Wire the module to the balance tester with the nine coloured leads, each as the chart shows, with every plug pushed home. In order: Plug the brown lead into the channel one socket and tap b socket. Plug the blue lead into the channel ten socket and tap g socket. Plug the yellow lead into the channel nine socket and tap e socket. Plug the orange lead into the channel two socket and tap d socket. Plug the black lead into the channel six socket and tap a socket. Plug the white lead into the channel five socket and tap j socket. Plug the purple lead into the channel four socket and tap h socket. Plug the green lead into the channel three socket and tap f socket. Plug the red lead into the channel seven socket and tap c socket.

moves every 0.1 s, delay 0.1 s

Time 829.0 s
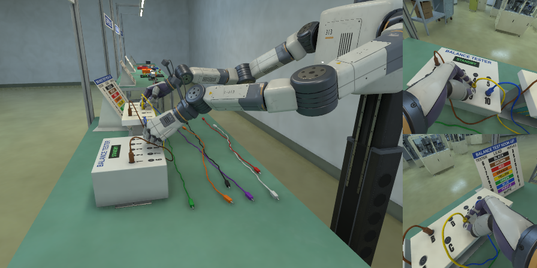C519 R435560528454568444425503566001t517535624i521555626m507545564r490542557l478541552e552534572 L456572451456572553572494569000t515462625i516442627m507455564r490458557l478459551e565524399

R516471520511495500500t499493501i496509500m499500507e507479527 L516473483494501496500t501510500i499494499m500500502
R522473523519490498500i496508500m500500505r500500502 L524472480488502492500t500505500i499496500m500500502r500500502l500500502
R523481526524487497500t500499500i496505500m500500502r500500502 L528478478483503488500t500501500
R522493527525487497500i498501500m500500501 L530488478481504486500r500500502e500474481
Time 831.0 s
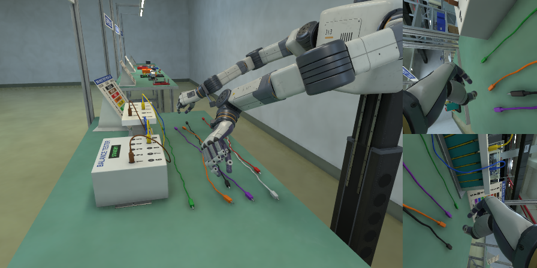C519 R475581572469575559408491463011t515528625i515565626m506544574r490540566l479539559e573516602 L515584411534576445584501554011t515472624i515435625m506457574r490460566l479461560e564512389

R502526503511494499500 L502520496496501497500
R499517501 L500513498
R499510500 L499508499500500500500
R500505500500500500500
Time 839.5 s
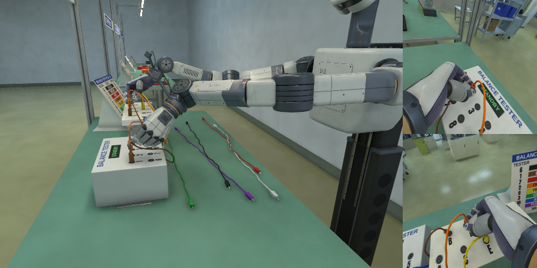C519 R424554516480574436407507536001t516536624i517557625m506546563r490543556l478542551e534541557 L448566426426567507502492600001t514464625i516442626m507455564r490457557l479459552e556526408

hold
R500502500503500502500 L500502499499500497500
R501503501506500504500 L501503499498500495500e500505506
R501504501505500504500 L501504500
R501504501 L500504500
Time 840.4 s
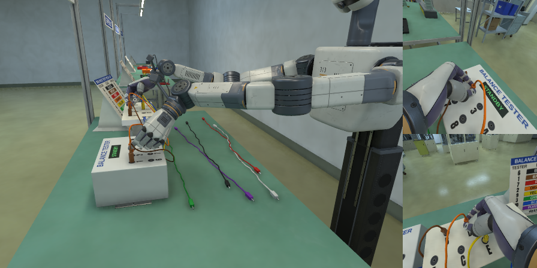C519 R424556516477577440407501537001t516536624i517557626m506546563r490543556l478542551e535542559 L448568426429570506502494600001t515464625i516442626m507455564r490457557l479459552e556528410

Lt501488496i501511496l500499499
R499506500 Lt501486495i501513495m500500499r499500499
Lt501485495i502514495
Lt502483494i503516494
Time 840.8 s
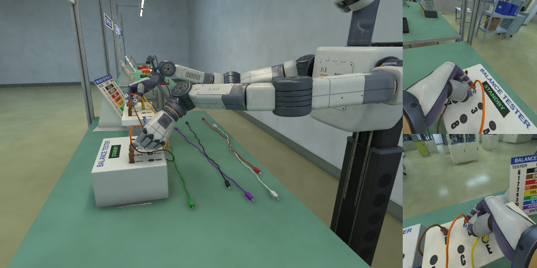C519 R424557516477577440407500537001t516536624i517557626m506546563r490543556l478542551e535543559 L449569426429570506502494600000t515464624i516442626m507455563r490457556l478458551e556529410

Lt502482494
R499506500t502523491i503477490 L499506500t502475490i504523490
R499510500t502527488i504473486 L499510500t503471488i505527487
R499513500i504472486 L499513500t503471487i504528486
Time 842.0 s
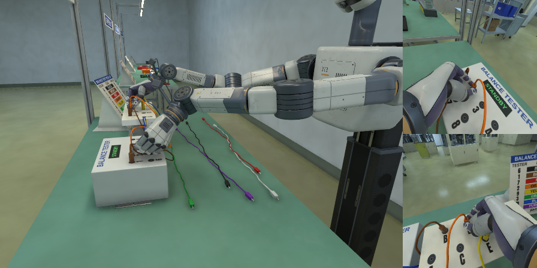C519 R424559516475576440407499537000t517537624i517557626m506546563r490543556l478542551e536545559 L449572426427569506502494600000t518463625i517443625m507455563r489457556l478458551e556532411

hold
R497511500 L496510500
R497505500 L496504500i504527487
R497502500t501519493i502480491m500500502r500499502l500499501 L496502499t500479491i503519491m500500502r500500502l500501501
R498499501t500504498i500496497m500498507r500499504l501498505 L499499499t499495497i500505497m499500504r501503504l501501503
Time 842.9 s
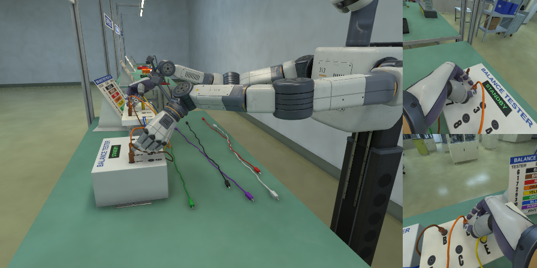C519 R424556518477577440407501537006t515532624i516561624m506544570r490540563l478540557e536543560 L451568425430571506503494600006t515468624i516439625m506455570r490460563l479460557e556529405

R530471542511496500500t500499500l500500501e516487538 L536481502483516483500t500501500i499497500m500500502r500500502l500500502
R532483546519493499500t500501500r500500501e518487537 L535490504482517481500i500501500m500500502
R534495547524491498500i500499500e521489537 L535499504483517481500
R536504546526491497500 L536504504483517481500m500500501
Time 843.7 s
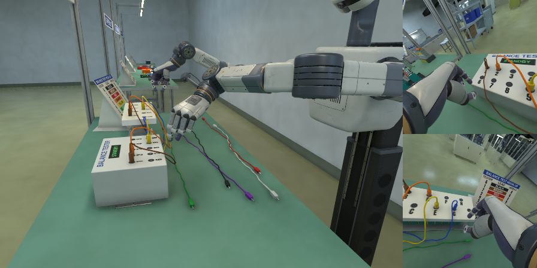C519 R451548555486598483402489518010t515529625i515565626m507543574r490540566l479539560e552536589 L481563427469594490550525583011t515472624i515435625m506456573r490460566l478461560e561515390

R533527542527491498500 L534514506483516481500e501490500
R533530542527491497500 L535515506482517481500e500492502
R532533541527491497500 L535517506482517482500e499495504
R530536539526491498500 L533518506483516482500e498495507
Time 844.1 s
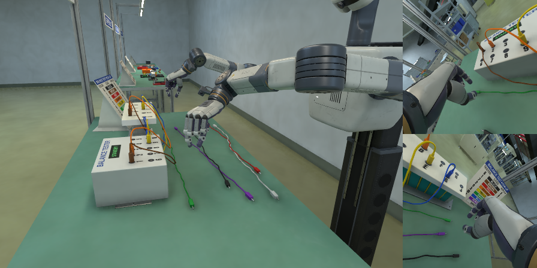C519 R464558574488597520401488500010t515529625i515565626m507543574r490540566l479539560e566534601 L496569429489595471574527562011t515472624i515435625m506457574r490460566l478461560e562511389

R528540538526491498500 L532519506483516482500
R525542535526491498500 L531522506483516482500
R520543530524492498500 L530526505483516482500
R513542524521493499500 L527528504483516482500
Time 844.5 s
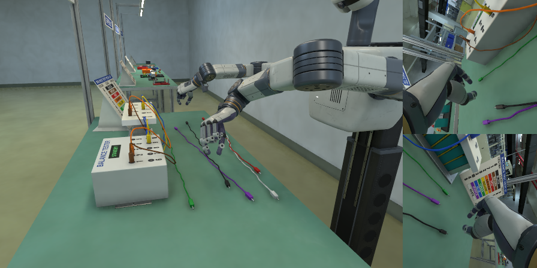C519 R476573591486584553401494484010t515529625i515565626m507543574r490540566l479539560e579530609 L510576431503586449591519537011t515472624i515435625m506457574r490460566l478461560e561510392

R506539517515495499500 L520531503485514484500
R501533511509497499500 L513532503488512487500e494510515
R498524505 L506526501493507492500e495510513
R497516501 L502518500497503496500
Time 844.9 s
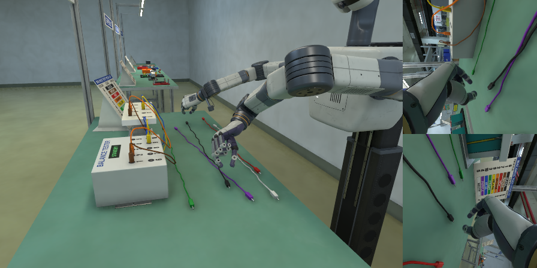C519 R479588599483570569403500476010t515529625i515565626m507543574r490540566l479539560e581531610 L519588431509572431599503515011t515472624i515435625m506457574r490460566l478461560e559514397

R498508500 L500510499
R499504499501500500500 L500506500500500500500
R499501500
R499501500500500500500
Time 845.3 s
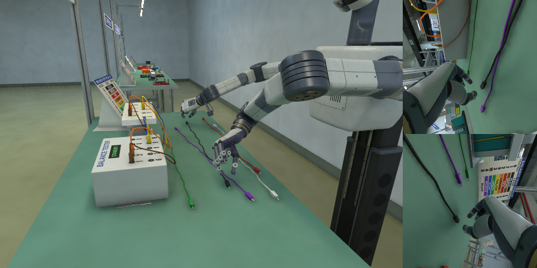C519 R478593599483569570403500476010t515529625i515565626m507543574r490540566l479539560e580533609 L519593431509570429599500513011t515472624i515435625m506457574r490460566l478461560e558516399

hold
hold
hold
hold
R501507500499500500500 L499507498501498500500
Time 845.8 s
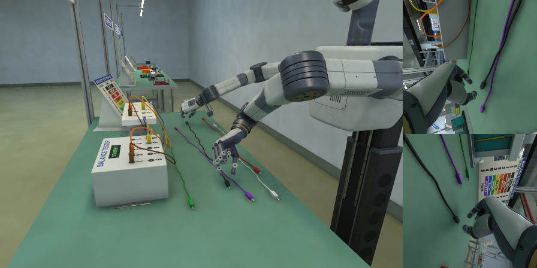C519 R478593599483569570403500476010t515529625i515565626m507543574r490540566l479539560e580533609 L519593431509570429599500513011t515472624i515435625m506457574r490460566l478461560e558517399

R501514501498500500500 L499515496502496501500
R501518501498500500500 L499518497
R500516500 L500516499
R500512500 L500512500
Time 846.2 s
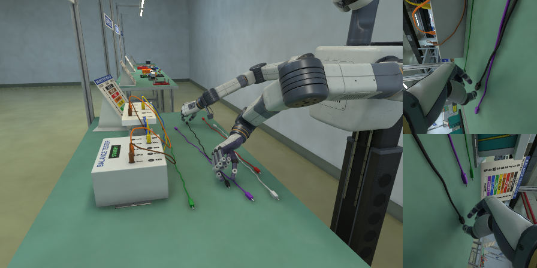C519 R478598599483571568403500476010t515529625i515565626m507543574r490540566l479539560e579534608 L519598430511571430599500516011t515472624i515435625m506457574r490460566l478461560e558520399

R500508500t500506500i501495500 L501509500t500495500i500504500
R500505500501500500500 L500505500499500500500
R500502500502500500500i501494500 L500502500498500499500i500505500
R500501500t500505500i500494500 Lt500496500i500505500
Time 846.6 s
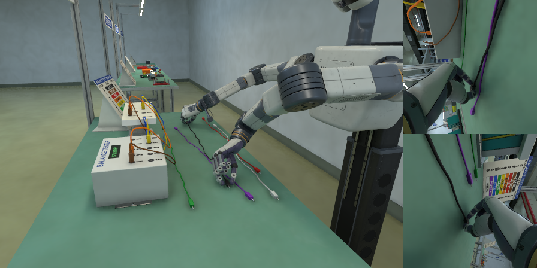C519 R478601599483570569403500476003t515533625i516561626m507543574r490540566l479539560e579536608 L519601430511570430599501516005t515468624i515438625m506457574r490460566l478461560e557523400

Rt500505500i500495500 L500500501499500500500t500496500i500505500
Rt500503499i500497499 Lt500496500i501506500
R500500500t501509497i501491497m500500498r500501498l500500499 Lt500499499i500502499
R500497500t501512495i502489495m500500497r500500497l501500497 L500497500t501494498i501508497m500500499r500500499l500500499
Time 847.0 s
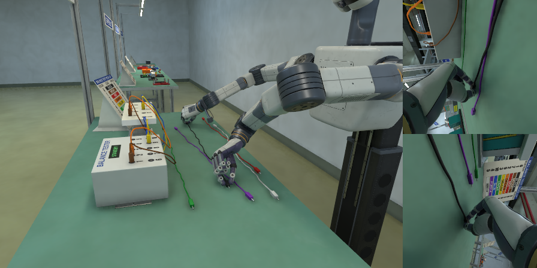C519 R478601599483569570403500476001t515535625i516559626m506543574r490540566l479539560e579536608 L519601430511569429599501516001t515465625i516441626m506457574r490460566l478461560e557523401

R500492500t501507497i501493497 L500493500t501488496i502513495m500500497r500500497l501500497
R500483500m500500497r500500497e500497501 L500483499t502484494i503515494e501486498
R500478500m500500497r500500497l500500497e505491504 L500478500t502489497i502509497m500500497r500500497
R501483500i501494498m500500497 L500483500t501493498i501505498m500500497r500500497l501500497
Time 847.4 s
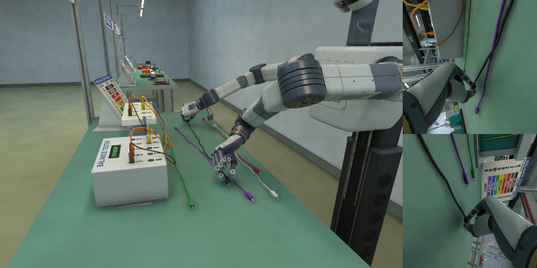C519 R478597599483570570403500476000t515535624i516558625m507543571r490540563l479539557e579535608 L519597430511569429599501516000t515464624i516443625m506457571r490460564l479461557e557521400

R500492501m500500497r500500497 L500493500t501494498m500500497
Rm500500497l500501498 Li500506498m500500497r500500497
R499500500 Lm500500497r500500497l500500498
Rm500500497r500501498
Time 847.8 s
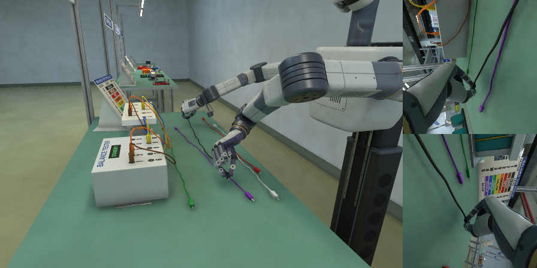C519 R478594600483570570403500476001t515535624i516558625m507544567r490540559l479540554e580533609 L519594430511569429599500516001t515465624i516442625m506456568r490460561l479461555e558517400

Lm500500497r500499498l500499498
Rm500501498l500501499
Rr499501499
hold
R499495499498500500500 L500495500502499501500m500499500r500498499l500499500
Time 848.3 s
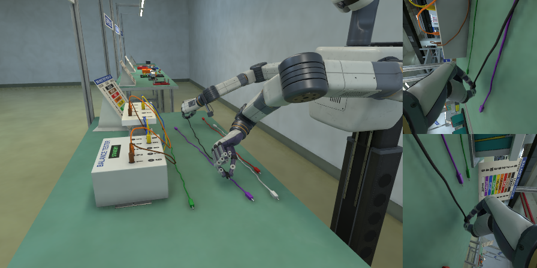C519 R478594599483570570403500476001t515535624i516558625m507544564r490541558l478541552e580533609 L519594430511569429599500516001t515465624i516442625m507456565r490459558l479460553e558517400

R499482497494501501500 L499485499506498503500
R497466492489503501500 L497474497512496505500
R494453483483505500500 L494465495517494508500
R491449472478506500500 L490461493521493509500
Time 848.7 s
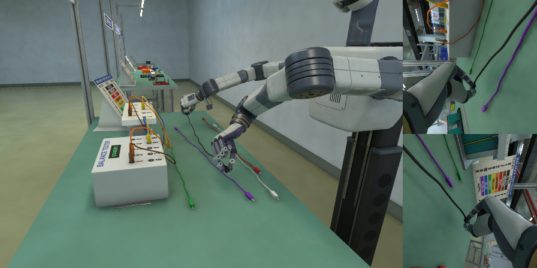C519 R477585597484577562402497479001t515535624i516558625m507545564r490542557l478541552e581531610 L518587430510577438598503520001t515465624i516442625m507455565r490458557l479459552e559515395

R488448463475506500500t501507498i501493498r500501500 L484460492522493510500e519483463
R485452457474506500500 L480462492522493510500e519485467
R483455454474507500500 L477464492522493510500e519489470
R483459452474507500500 L474466490523492510500
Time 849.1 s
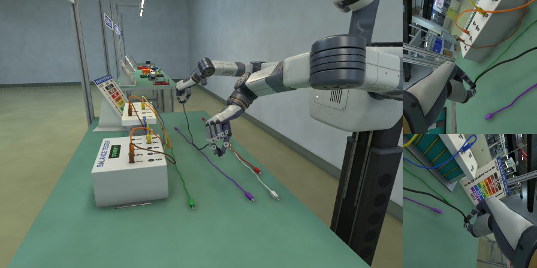C519 R472565580488594533401491489001t515535624i516558625m507545564r490542558l478541552e576531607 L511572428503594465594509532001t515465624i516442625m507455565r490458557l478459552e566508381

R483463450475507501500 L472469489523492511500
R482465449475507501500e469504479 L470472489523493511500
R482468447474507500500e469502477 L469474489522493511500t501493498i501507498
R481470447474506500500 L468476488522493510500t501492498i501509497m500500499r499500499l500500499
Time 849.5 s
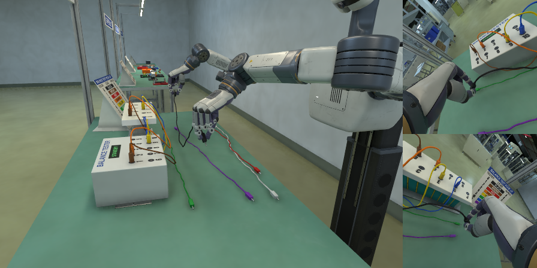C519 R466550559489599499401489503001t515535624i516558625m507545564r490542558l478541552e564534600 L499560425490599496589510545001t515465624i516442625m507455565r490458557l479459552e573508371

R480473445474506501500 L467477488522493510500t501493498i501508498m500500498r499499499
R479476445474507501500 L467479488523492511500t501492498i501509497
R479478444474507501500t501506499 L466481488523492511500t502490497i502510497r500499499
R479481443474507501500t501508498i501492497r500500499 L465484489523493511500t502488497i502512496e503511495
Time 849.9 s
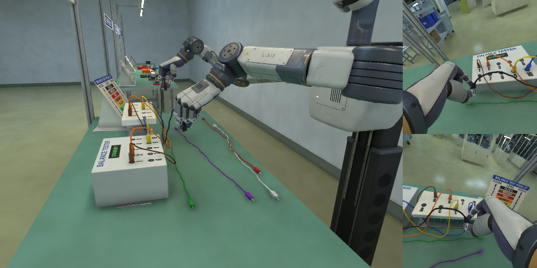C519 R459540538487594469401491514001t515535624i516558625m507545564r490542558l478541552e552536589 L487551422477595521583507555001t515465624i516442625m507455563r490457557l478459552e577512365

R478484442474507501500t501510498i502490497m500500499l500501499 L464486489522493511500t502486495i502513495
R477488442476506500500t501512496i502489496r500501499e479508467 L464492489522492511500t502485495i502514494
R477492441480505500500t501513496i502488496r500501499e480505465 L464503489521493510500
R479503446485504501500t502514495i502486495 L470516491517494509500l500499499
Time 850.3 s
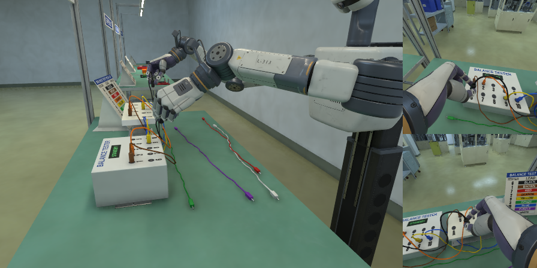C519 R448532510483575436403500526000t515536624i516558625m507545564r490543557l478542551e542539576 L470545418459577548575499566000t515464624i516443625m507455563r490457556l478459551e577517364

R484520458t502514495i502485494 L484529496510496505500
R490533474 L495536500504498502500
R496538490t502512496i502487495m500501499 L500534502501500501500t501488496i502512496
R499536499t501507498i501492498r500500499 L501529502t501493498i501507498m500499499
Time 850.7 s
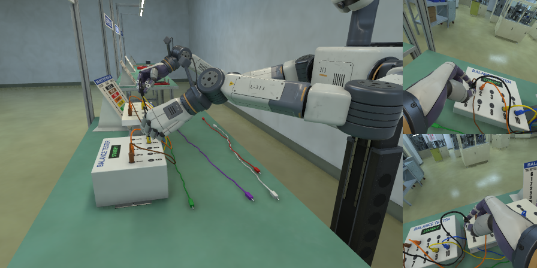C519 R443540494480569430404502528000t515536624i516557625m507545563r490543556l478542551e537544564 L463556416452568556572495569000t515464624i516443625m507455563r490457556l478458551e576527365

R501531501t501506498i501494498 L501524501t501494498i501506498m500499500l501501501e501509500
R501524500m500499501r500500501 L500519500m500500501
R500517500 L500514499r500501501
R500510500l501499501 L500509500
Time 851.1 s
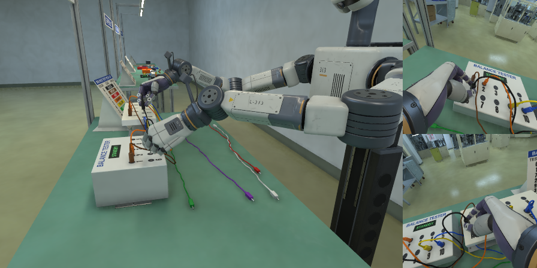C519 R443552494480568430404501528001t515535624i516558625m507545563r490543556l478542551e540550565 L463565416452568556573495569001t515465624i516442625m507455563r490457556l478459551e577531365

R500505501 L500504500
hold
hold
hold
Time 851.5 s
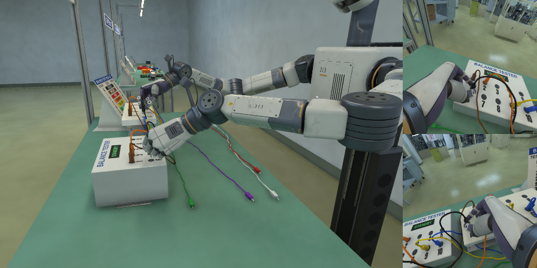C519 R443554495480568430404501528001t515535624i516558625m507544564r490543557l479541552e541551565 L463567416452568556573495569001t515465624i516442625m507455564r490458557l478459552e577533365

R500502500499501499500 L501502500498500501500
R500503501 L501503500496500503500
R500504501499500499500 L501504500496500502500
R500504501 L501504500
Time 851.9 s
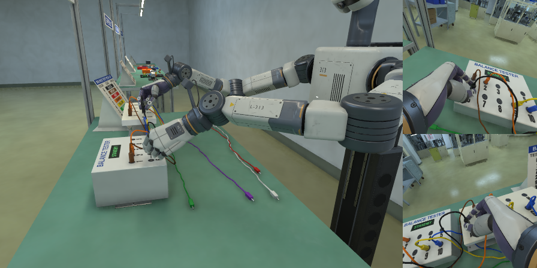C519 R443555495480568429404502529001t515535624i516558625m507544564r490543557l479541552e541552565 L464567416450568553573499569001t515465624i516442625m507455564r490458557l478459552e577533365

R500505500 L501505500
R500505500 L500506500
R500506500 L500506500
R500507500 L500506500
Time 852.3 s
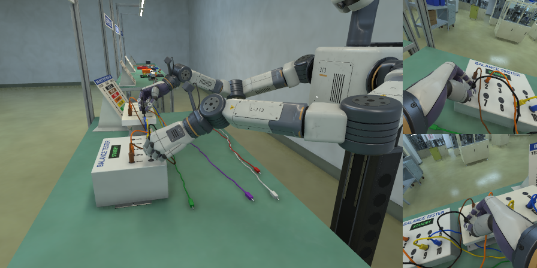C519 R443557495481568429404503529001t515535624i516558625m507544564r490543557l479541552e541553566 L464569416450569553573500569001t515465624i516442625m507455564r490458557l478459552e577534365

Rt501508498i501493498 L500505500
Rt501509497i501491497r500500499 Lt501492498i501508498
R499504500500500499500t501511497i502490497l500501499 Lt501490497i501509497r500499499
Rt501513496i502488496m500501499 Lt501489497i502511497m500500499
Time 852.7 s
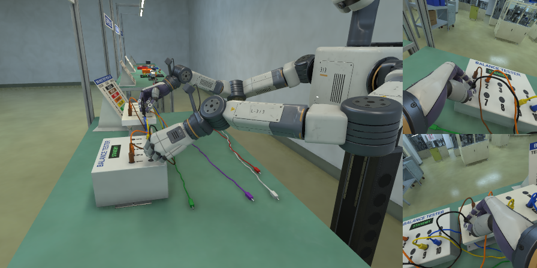C519 R443558495480568429404502529001t515535624i516558625m507544564r490543557l479541552e541553566 L464570416450569553573500569001t516465624i516442625m507455564r490458557l478459552e577535365

Rt501514495i502487495 Lt501487496i502512496
Rt501515495i502485494 Lt501486495i502514495
R499504499t502521492i503480491 L500504501t502480492i503520491
R499508499t503526489i505474488 L500508501t503474489i505526488
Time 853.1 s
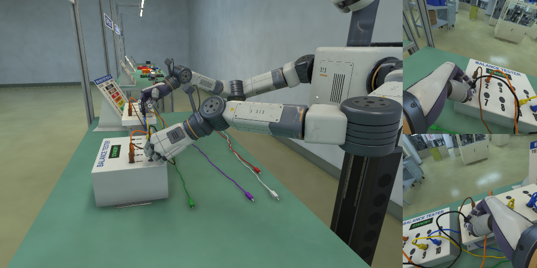C519 R443558495481568429404503529000t515536624i516557625m507545563r490543557l478542551e541553566 L464570416450569553573500569000t516464624i516442625m507455563r490457556l478459551e577535365

R500511500t503527488 L499511501
R500514500 L499513500i505526488l500499499
R499516500 L499515501t502474488
R498518499 L499517501
